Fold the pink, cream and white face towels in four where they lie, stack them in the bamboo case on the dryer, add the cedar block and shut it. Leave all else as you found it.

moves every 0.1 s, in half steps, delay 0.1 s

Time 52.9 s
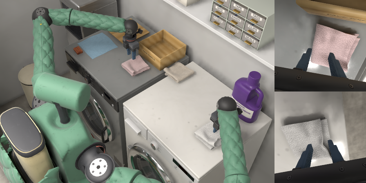C547 R594839487500600500559500419040e577798362 L485842634500600500556500417044e359774645

R450464544 L499540502
R437476557500500500505 L498520499501500498486
R432484561e525478570 L498508499
R437486559e522476567 L496504501500500500490
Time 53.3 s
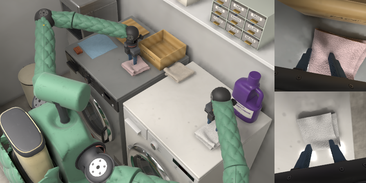C547 R585831495500600500559500419045e580794370 L486852635500600500556500417044e361777646

R453488547e517480555 L495502503500500500490
R466492532 L495502503500500500490
R481494513 L495502503502500501490
L496502501501500502490
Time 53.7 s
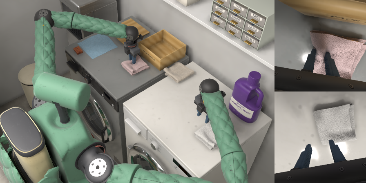C547 R575830505500600500559500419045e583790380 L486852635501600500556499417024e360777646

L498502501499500502490
L498502501500500500490
L496502501502500501491
L496502499502500501491
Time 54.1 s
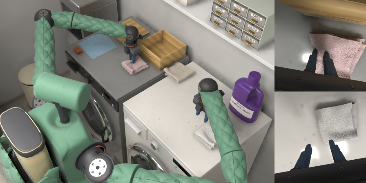C547 R574829505500600500559500419045e583789380 L485852636501600500556499417017e360778646

L498502499500500500491
hold
hold
L496502499501500502493
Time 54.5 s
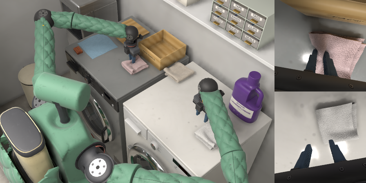C547 R574829505500600500559500419045e583789380 L485852636501600500556499417015e360778646

L496504499501500502493
L498504499500500500493
hold
hold
